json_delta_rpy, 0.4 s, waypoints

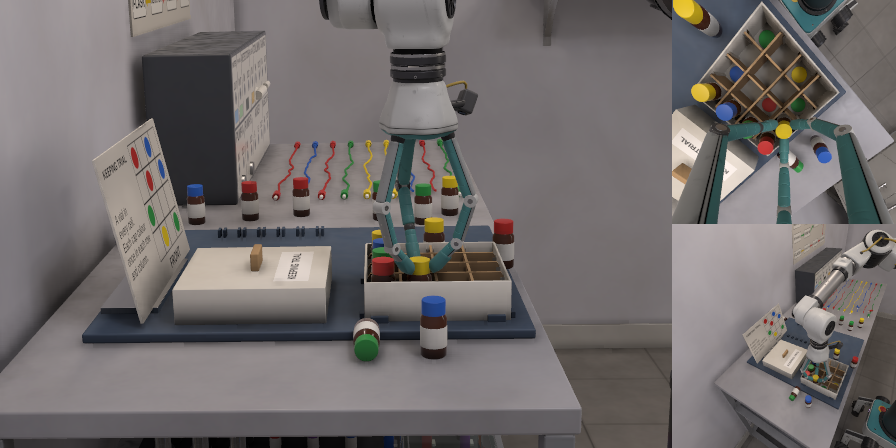R 429 254 76, 0 0 -100, -32 95 0, 21, tips 0 -17 199, 14 8 199, -14 9 199. Base. Camera 412 1347 403, 10 -96 -25, -100 -9 -2

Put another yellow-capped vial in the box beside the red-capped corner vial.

{"arm": {"position": {"x": -0.3, "y": 0.3, "z": -1.0}, "thumb": {"thumb_x": 0.0, "thumb_y": -0.8, "thumb_z": 0.2}, "index": {"index_x": 0.6, "index_y": 0.8, "index_z": 0.0}, "middle": {"middle_x": -0.5, "middle_y": 0.4, "middle_z": 0.5}}}
